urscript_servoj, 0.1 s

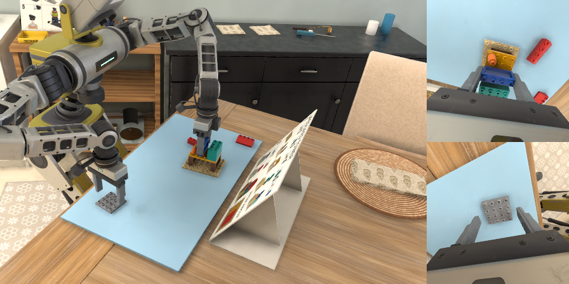R joints 109 80 -124 137 -99 77 -20, 286 -289 47, 0 0 -100, -97 23 0, 79. L joints 111 6 -122 83 -62 66 67, 461 3 90, -1 -1 -100, -5 100 -1, 63. Torso joints 327. Base. Camera 796 -969 835, -24 78 -58, 93 35 8
servoj([1.9083, 1.4025, -2.1695, 2.3945, -1.7320, 1.3492, -0.3483]) # right
rq_move(72) # right
servoj([1.9404, 0.1068, -2.1273, 1.4400, -1.0877, 1.1453, 1.1693]) # left
rq_move(109) # left
set_torso([0.327])
set_base([0.000, 0.000, 0.0000])

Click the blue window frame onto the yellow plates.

servoj([1.9347, 0.1053, -2.1305, 1.4394, -1.0917, 1.1399, 1.1703]) # left
rq_move(132) # left
